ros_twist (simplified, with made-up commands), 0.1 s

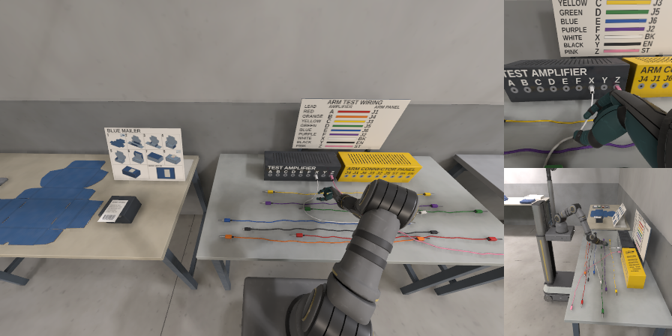R 548 -153 67, 27 66 -70, 93 -38 1, 14, tips 12 20 105, 13 58 105, 5 36 62. Base. Camera 21 160 761, 71 2 -70, 3 -100 0

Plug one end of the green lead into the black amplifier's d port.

twist: {linear: {x: -0.063, y: 0.010, z: -0.039}, angular: {x: 0.00, y: 0.01, z: 0.67}}
gripper: {position: 0.014}
thumb: {thumb_x: 0.000, thumb_y: 0.000, thumb_z: 0.000}
index: {index_x: 0.000, index_y: 0.000, index_z: 0.000}
middle: {middle_x: 0.000, middle_y: 0.000, middle_z: 0.000}
cmd_vel: {linear: {x: 0.000, y: 0.000}, angular: {z: 0.00}}
